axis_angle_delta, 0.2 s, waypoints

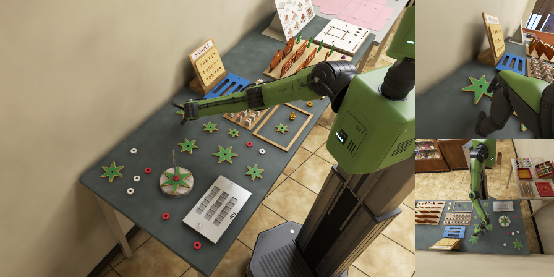R 356 -676 38, 27 -28 -92, -75 -66 -2, 31, tips 16 15 108, 16 79 108, 6 43 74, -10 41 65. Base. Camera 702 373 1159, -26 -60 -76, -92 39 1

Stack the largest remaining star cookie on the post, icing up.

position: -4.1 -2.4 0.8; rotation: -0.09 0.00 -1.00 17.3; gripper: 3.2; thumb: 0.0 0.0 0.0; index: 0.0 0.0 0.0; middle: 0.0 0.0 0.0; ring: 0.0 0.0 0.0
base: 0.0 0.0 0.0
